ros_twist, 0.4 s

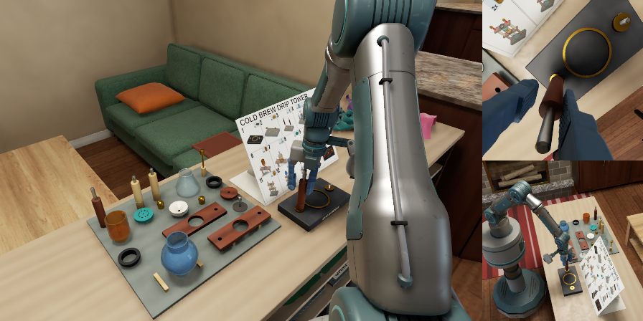R 515 -292 120, 0 1 -100, -73 -69 -1, 34. Base. Camera -33 223 713, 73 -39 -56, -47 -88 0

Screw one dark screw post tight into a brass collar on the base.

twist: {linear: {x: -0.001, y: 0.000, z: 0.000}, angular: {x: -0.01, y: 0.00, z: 0.02}}
gripper: {position: 0.020}
cmd_vel: {linear: {x: 0.000, y: 0.000}, angular: {z: 0.000}}
